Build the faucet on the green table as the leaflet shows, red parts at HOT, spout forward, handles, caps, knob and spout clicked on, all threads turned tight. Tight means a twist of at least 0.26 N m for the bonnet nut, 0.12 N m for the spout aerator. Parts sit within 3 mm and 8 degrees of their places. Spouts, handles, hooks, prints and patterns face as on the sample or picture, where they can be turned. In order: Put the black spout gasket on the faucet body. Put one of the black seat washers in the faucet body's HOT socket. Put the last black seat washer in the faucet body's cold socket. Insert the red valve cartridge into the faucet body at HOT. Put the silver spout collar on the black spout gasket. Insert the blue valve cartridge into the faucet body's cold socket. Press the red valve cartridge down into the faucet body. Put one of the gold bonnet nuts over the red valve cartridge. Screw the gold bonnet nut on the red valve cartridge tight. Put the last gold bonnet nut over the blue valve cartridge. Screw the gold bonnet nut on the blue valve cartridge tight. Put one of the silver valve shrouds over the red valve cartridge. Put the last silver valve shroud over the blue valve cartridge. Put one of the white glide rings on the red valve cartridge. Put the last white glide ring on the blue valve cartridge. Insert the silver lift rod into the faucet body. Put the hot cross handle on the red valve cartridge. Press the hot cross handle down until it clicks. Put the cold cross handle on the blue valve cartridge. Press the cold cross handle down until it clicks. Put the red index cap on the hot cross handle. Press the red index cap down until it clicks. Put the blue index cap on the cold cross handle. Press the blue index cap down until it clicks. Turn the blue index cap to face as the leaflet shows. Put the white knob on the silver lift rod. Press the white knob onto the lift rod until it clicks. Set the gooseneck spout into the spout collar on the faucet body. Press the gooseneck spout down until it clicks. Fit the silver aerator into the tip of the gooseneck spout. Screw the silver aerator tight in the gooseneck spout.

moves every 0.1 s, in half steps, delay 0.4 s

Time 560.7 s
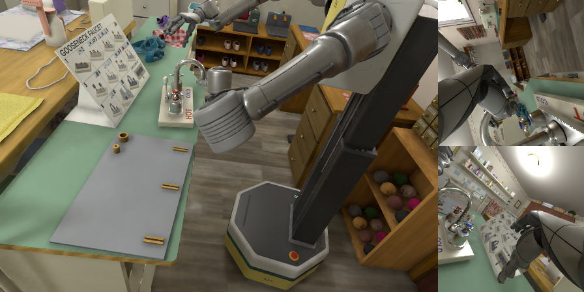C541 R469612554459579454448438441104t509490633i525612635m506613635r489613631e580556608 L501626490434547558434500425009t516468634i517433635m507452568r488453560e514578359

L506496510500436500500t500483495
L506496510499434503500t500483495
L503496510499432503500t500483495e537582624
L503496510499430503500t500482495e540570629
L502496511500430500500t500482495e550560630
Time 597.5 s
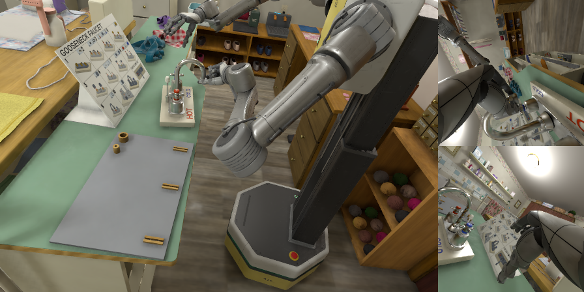C541 R469612554459579454448438441104t509490633i525612635m506613635r489613631e580556608 L501625491416547526470500404009t515468634i517433635m507453569r489455561e527603367

L499498510500416500500t501488497e554536661
L497498511500416500500t501488497e546514656
L496498509500416500500t501488497e534494647
L500498507498436501500t501488497e512482609
L502498503498468501500t501488497
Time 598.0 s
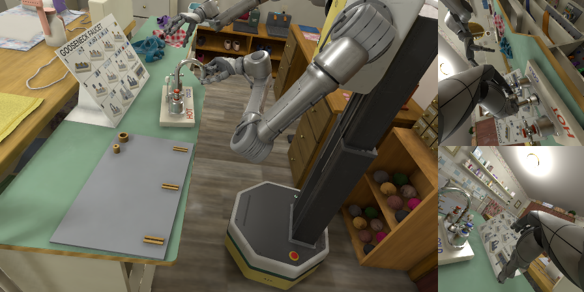C541 R469612554459579454448438441104t509490633i525612635m506613635r489613631e580556608 L501625491423547458548500412010t515468634i517433635m507452568r488454560e545628410

Lt501488497
Lt501488497
Lt501489497i501509497
Lt500495499i500505499
Lt500501500i500501500
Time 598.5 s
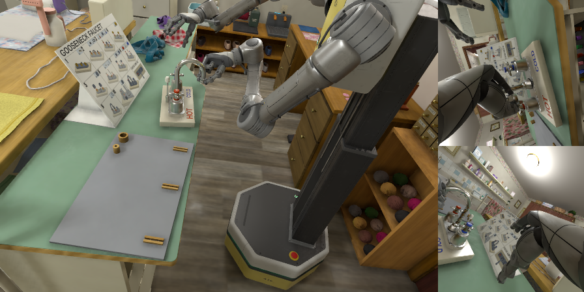C541 R469612554459579454448438441104t509490633i525612635m506613635r489613631e580556608 L501625491449547428582500442010t515468634i517433635m507452568r488454560e549626432

L503498501500504500500i501500500
L504498500500510500500t500501500i501500500e504506491
L505498497500532500500i500500499e512518456
L507498492502566499500t500501500i500499500
L508498486501588502500t500504499i500495500m500500501r500500501
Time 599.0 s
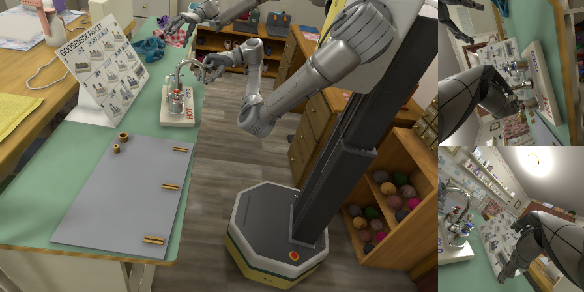C541 R469612554459579454448438441104t509490633i525612635m506613635r489613631e580556608 L501625492449547428581500442012t515469634i517432635m507452568r488454560e549626432

L508500482501594502500t499505499i499493500m500501506r500502505
L505500481500596500500i499494500r501501506e431448318
L504500484500596500500t500502500m500500507r501501506e420414318
L503500485500592500500m499500506r500501506
L501500486501586497500m499500505
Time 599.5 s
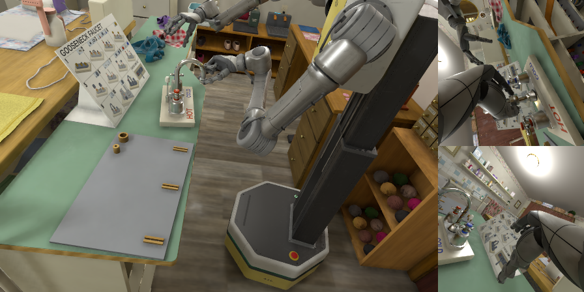C541 R470612554459579454448438441104t509490633i525612635m506613635r489613631e580556608 L502625492420547463542500409017t515473634i517428635m507452569r488454561e547629412

L498498485501580497500i500499500r500501503
L495498487501578497500m500500502
L493500488501578497500
L489498488502576499500
L487496489500576500500
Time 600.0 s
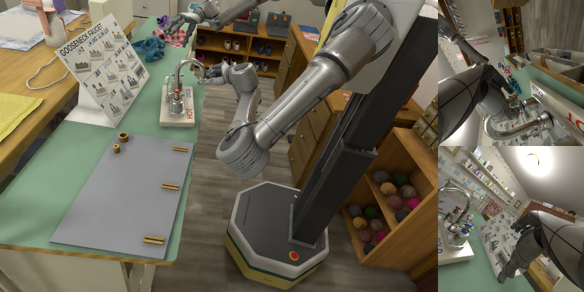C541 R469612554459579454448438441104t509490633i525612635m506613635r489613631e580556608 L502626491418546534461499408022t514477634i517423635m506453579r489456570e529607369

L486496492499576498500e423384551
L484498493499582498500
L484500493497590499500
L485496495497572499500
L492496498497536499500
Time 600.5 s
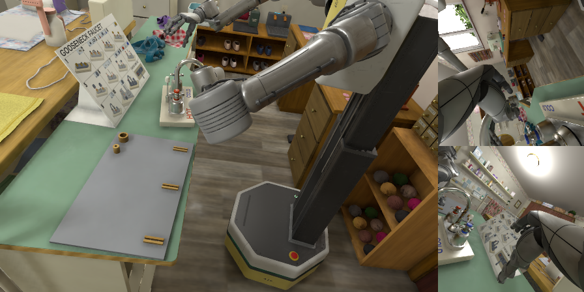C541 R469612554459579454448438441104t509490633i525612635m506613635r489613631e580556608 L502625491460545579411499455023t514476634i517422635m507453580r489457571e511573359

hold
L501498497498502501500
hold
hold
Lt500498500i499502500
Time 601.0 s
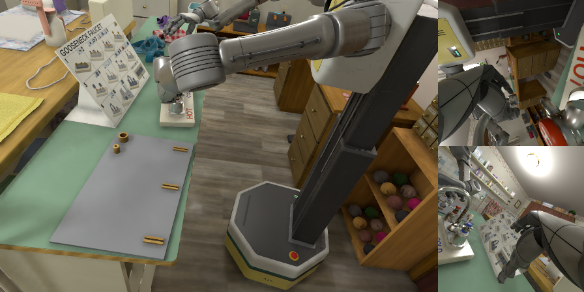C541 R469612554459579454448438441104t509490633i525612635m506613635r489613631e580556608 L502625490508546588400500509023t514476634i517422635m507453580r489457571e498558379

L502498499t501494500i500506500
L503498498500496500500t501491500i500509500
L503498498500494500500t500500501i500501500
L505498497500486500500t500496499i500504499m500500499r500500499
L507498496500474500500t500492498i501508498m500500496r500500497
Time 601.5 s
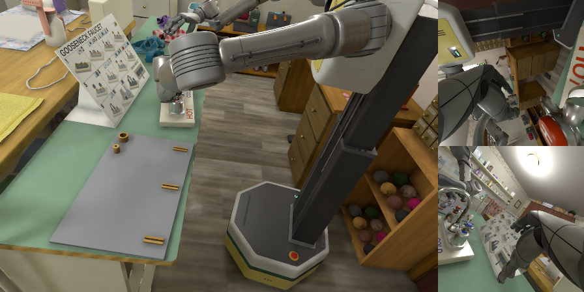C541 R469612554459579454448438441104t509490633i525612635m506613635r489613631e580556608 L501625490508547588400500509021t514475634i516423635m507453580r489457571e498558379

L511498498500452500500t501487497i502512497r500500497
L513498502501434502500t501488498i501509498m500500497r500500497
L514498501501428502500t501489497m500500497r500500497
L513498502502430499500t501489497m500500497r500500497
L511498503502432499500t501488497m500500497r500499497
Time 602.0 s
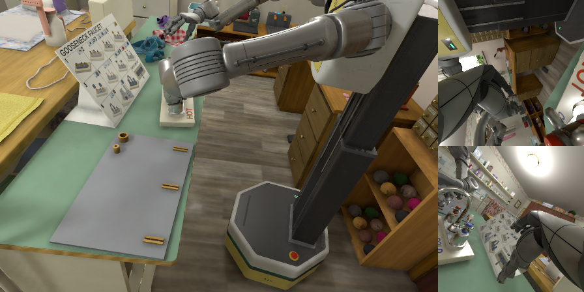C541 R469612554459579454448438441104t509490633i525612635m506613635r489613631e580556608 L501625490494547588400500493011t515469634i517432634m507453577r489457569e500559375

L512498505501434502500t501489497m500500497r500499497
L512498505501434502500t501489497m500500497r500499497
L510498506501432502500t501489497m500500497r500499497
L508498507501430502500t501489497m500499497
L507498508501430502500t500489497r500499499
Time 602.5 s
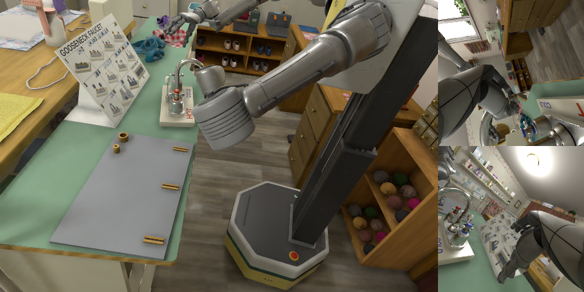C541 R469612554459579454448438441104t509490633i525612635m506613635r489613631e580556608 L502625491443548567424500435010t515469634i517433634m507453573r489456564e513576359

L507498508501428502500t500489497r500498499
L505498509501424502500t500490497m500499499
L502498511501420502500t500490497i501509497
L500498512501416502500t500489498i501511497
L500498512498416501500t500489497
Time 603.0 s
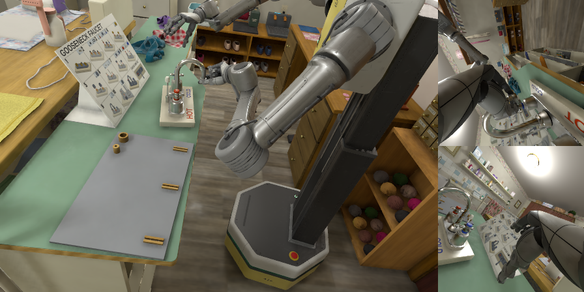C541 R469612554459579454448438441104t509490633i525612635m506613635r489613631e580556608 L501625491415547521476500403010t516468634i517432635m507452568r489454561e528606369

L499496510498416501500t500489497e548522662
L496496509500416500500t500488497e536502655
L495498507500420500500t500489497e518482635
L499496505498450501500t500488497e503480584
L502496503499482503500t500488497
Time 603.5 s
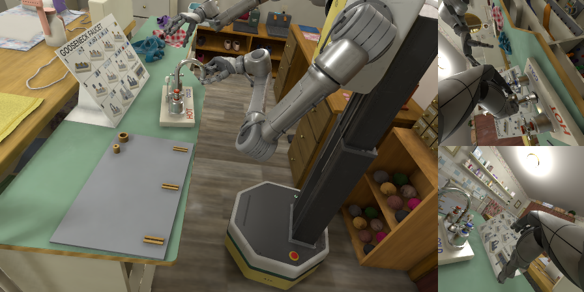C541 R469612554459579454448438441104t509490633i525612635m506613635r489613631e580556608 L501626491423547458547500412010t516468634i517433634m507451567r489453560e546629406

Lt500488497
Lt500488497
Lt500491498i501507498
Lt500497499i500503499e489494502
L503496501500502500500t500501500i500500499
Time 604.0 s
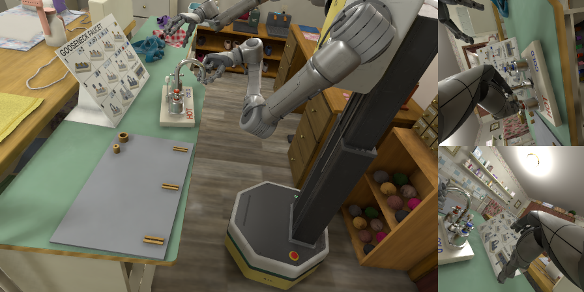C541 R469612554459579454448438441104t509490633i525612635m506613635r489613631e580556608 L501625491449547428582500442010t516468634i517433635m507451567r489453560e551627432

L504498500500508500500i500499500
L505498497500518500500
L507498492500548500500t500500499i500499500
L507498489500578500500t500502500i500498500
L509498483500592500500t499505500i500494500m500502503r500501503
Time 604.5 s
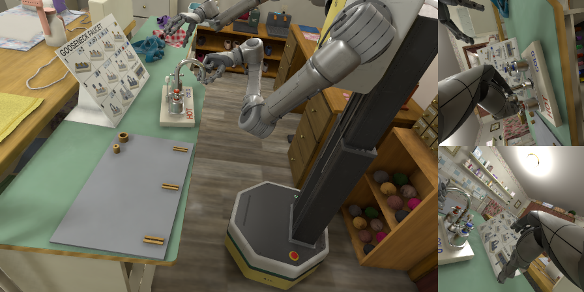C541 R469612554459579454448438441104t509490633i525612635m506613635r489613631e580556608 L501625492448547429581500441012t515470634i517432634m507451567r489453560e550626432

L506500483502596499500t499506500i500494500m500501506r500503506
L504500484502598499500t500503500m500500507r500503507e426430316
L503498485500596500500i500498501m500500507r500502507e418396323
L502498483500588500500i500499501m500500506e428378348
L500498484502582499500m500500502r500500503e436372378
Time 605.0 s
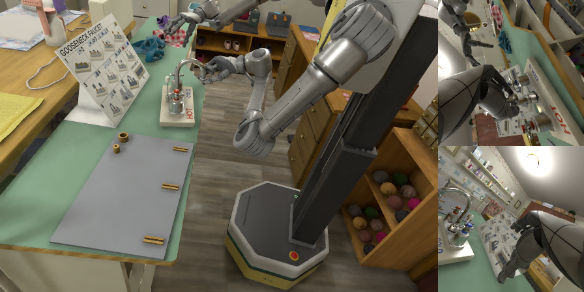C541 R469612554459579454448438441104t509490633i525612635m506613635r489613631e580556608 L502625492417547470534500406018t515474634i516427635m507452569r489454562e544628407

L496500486501580497500m500500502
L495500487501578497500m500500502
L491498489501576497500
L490498490502576499500
L488496491500576500500
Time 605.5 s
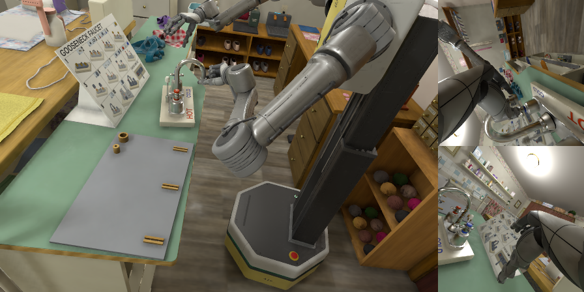C541 R469612554459579454448438441104t509490633i525612635m506613635r489613631e580556608 L502625491421546540455499411022t514476634i517423636m507452578r489457571e526602366

L486496492499578498500
L485498495499586498500
L485498495497586499500
L488496495497556499500
L495496499497522499500
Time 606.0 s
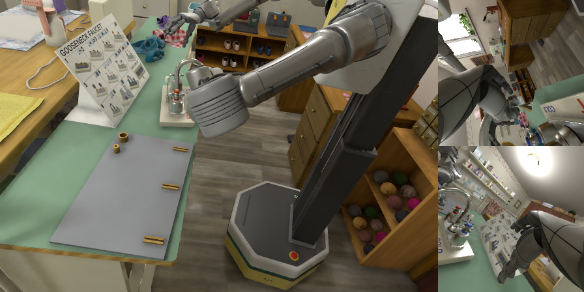C541 R469612554459579454448438441104t509490633i525612635m506613635r489613631e580556608 L502625490465546582408499461022t514476634i517423636m507453580r489457571e510570360

hold
hold
hold
hold
Lt501497501i500504500
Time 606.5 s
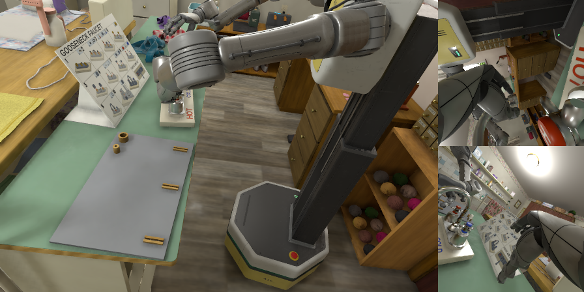C541 R469612554459579454448438441104t509490633i525612635m506613635r489613631e580556608 L501625490508546588400500509022t514476634i517423636m507453580r489457571e498557379

L503498501t501494501i500506500
L504498500501498502500t501494500i500506500
L503498498501494502500t501494500i500506500
L503498498500486500500t500498499i500502499
L506498499500474500500t500494498i500505498m500500499r500500499
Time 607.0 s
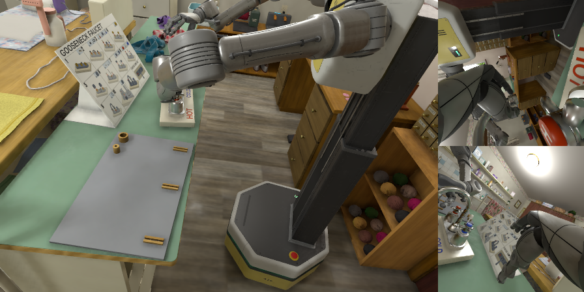C541 R469612554459579454448438441104t509490633i525612635m506613635r489613631e580556608 L501625490508547588400500509019t514474634i517425636m507453580r489457571e498557380

L509498499500456500500t501489497i501509497m500500496r500500497
L511498498500440500500t501487497i501511497
L512498497502438499500t501488497m500500497r500500497
L512498497503440501500t501487497m500500497r500500497
L512498500501440502500t501487497m500500497r500500497
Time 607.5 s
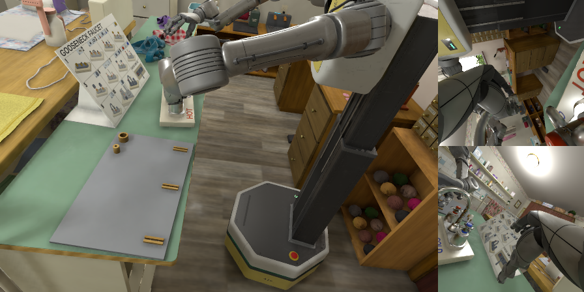C541 R469612554459579454448438441104t509490633i525612635m506613635r489613631e580556608 L501625491494547588400500494011t515469634i517432635m507452579r489457570e499558375

L512498500500440500500t501487496m500500497r500499497
L511498503502442499500t501487496m500500497r500499497
L511498503503440501500t501487496m500500497r500499497
L511498503501440502500t501488497m500500497r500499497
L509498504501440502500t501488497m500500497
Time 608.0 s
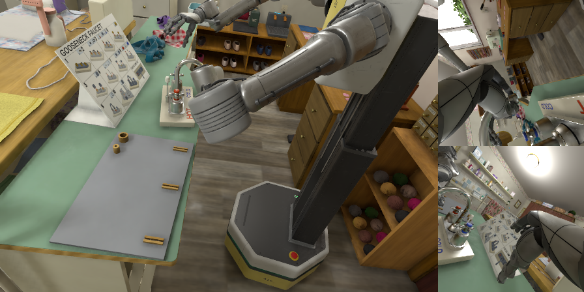C541 R469612554459579454448438441104t509490633i525612635m506613635r489613631e580556608 L502625491449547572419500442010t515469634i517434635m507452573r489456565e511573360

L508498507501436502500t501488497m500499498r500499499
L507498508501432502500t501488497r500499499
L505498509500430500500t501488497e556598616
L505498509500426500500t500488497e557586634
L503498510501424502500t500488497i502510497e558572644
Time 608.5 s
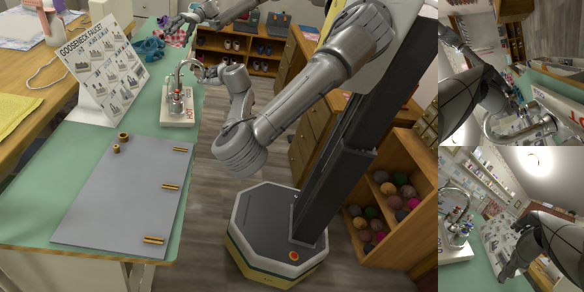C541 R469612554459579454448438441104t509490633i525612635m506613635r489613631e580556608 L501625491419547535461500408009t515468634i517433635m507452569r489455561e526600363

L502498511501424502500t500489497e557554650
L502498511498424501500t500489497e551534651
L502498511498424501500t500488496e543514646
L502498511500422500500t500488497i501508498e536498641
L501496509500428500500t500488497e505478624
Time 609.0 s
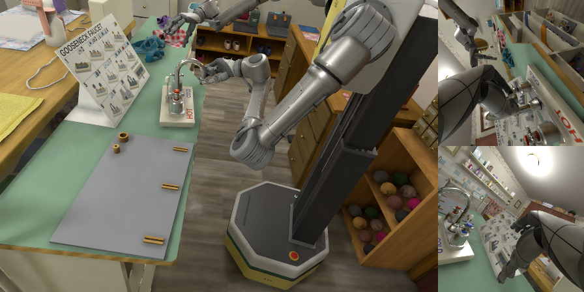C541 R469612554459579454448438441104t509490633i525612635m506613635r489613631e580556608 L501625491415547478525501403009t516468634i517433635m507451568r489454560e541625393

L504496507500454500500t500488497e489476576
Lt500488496i501509497
Lt500488497
Lt500488497
L503498498t500489497
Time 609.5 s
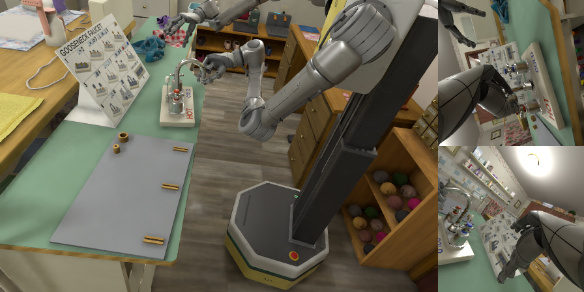C541 R469612554459579454448438441104t509490633i525612635m506613635r489613631e580556608 L501625491447547430580500439009t516468634i517434635m507451568r489454560e550627428

Lt500489497
Lt500490497
Lt500490497
Lt500491497i502509497
L504496502t500496499i501504499
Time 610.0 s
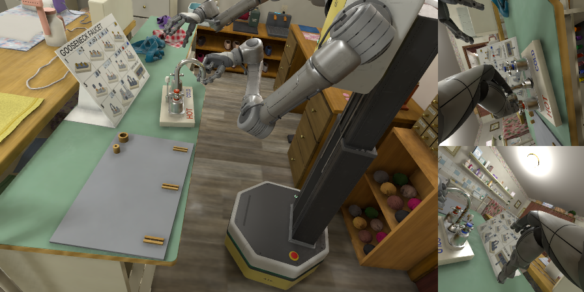C541 R469612554459579454448438441104t509490633i525612635m506613635r489613631e580556608 L501626491449547428581500442008t516467634i517433635m507451568r489454560e549626431

L506496506t500501500i499500500e488492507
L506496506500506500500i499499500e490494499
L506496503500514500500e500504488
L507498496500542500500t500499500i500499500
L508500491500574500500t500501500i500498500
L507500484500592500500t499504499i500494500m500500502r500501502e453490340
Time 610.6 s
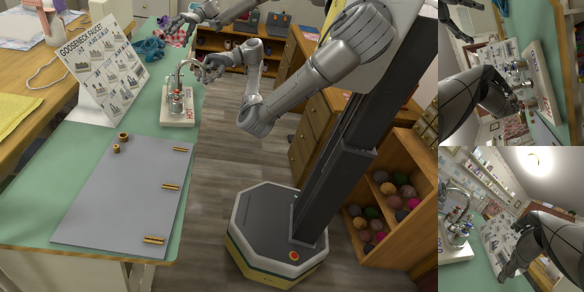C541 R469612554459579454448438441104t509490633i525612635m506613635r489613631e580556608 L501625491448547429581500441012t515469634i516431635m507451568r489454560e548626431

L506498483501596502500t499506499i500494500m500502504r500501506e436462322
L504500484501596502500i500495500m499500506r500503507e428432320
L503500485502594499500t500502500m499500507r500502507
L502498487501564497500m500500506r500501505
L502498492501526497500m500500502
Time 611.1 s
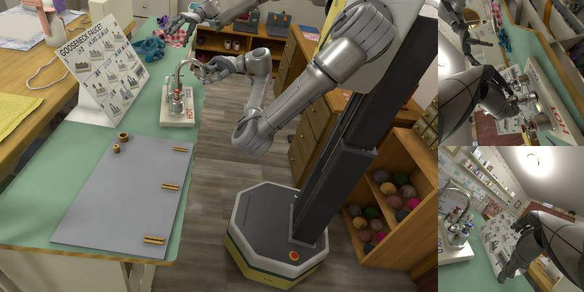C541 R470612554459579454448438441104t509490633i525612635m506613635r489613631e580556608 L502625492418547468536500407018t515473634i516427635m507451569r489454561e543627409

Lm500500502r500500502
Lm500500502
L502498499m500501503
Lt501496500i500503500
L502498499t501493500i500507500m500500501
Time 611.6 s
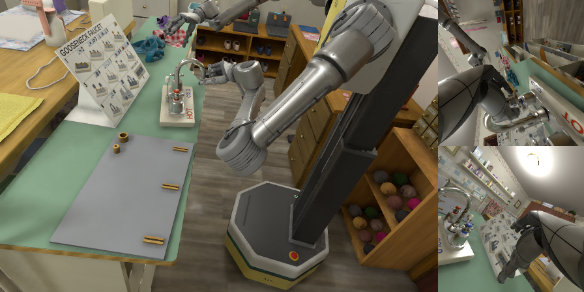C541 R469612554459579454448438441104t509490633i525612635m506613635r489613631e580556608 L502625491413547515483500402022t514476634i516423635m507452577r489457570e530611375

L501498502500498500500t501491500i500509500
L501498502500496500500t500498500i500502500
L503498501500488500500t500494499i501504499m500500497r500499498
L501498502501476502500t500489497i501507497r500500497
L501498506501460502500t501489497i501508497m500500496r500500497
